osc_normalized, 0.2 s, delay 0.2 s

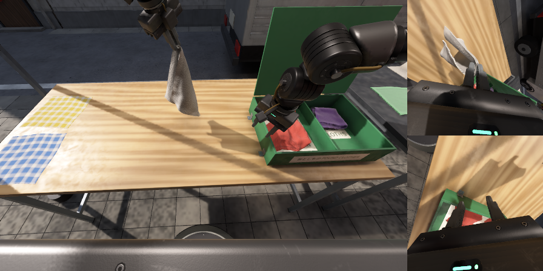R 477 -209 964, 18 9 -98, 67 72 19, 49. L 662 92 1171, 39 -22 -90, 65 -63 43, 7. Base. Head 0 52. Camera 125 0 1375, 62 0 -79, 0 -100 0

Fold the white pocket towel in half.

[0.000, 0.000, 0.000, 0.000, 0.000, 0.000, 0.11, 0.003, -0.201, 0.015, -0.035, 0.002, 0.002, 0.86, 0.000, 0.000, 0.000, 0.000, 0.000]
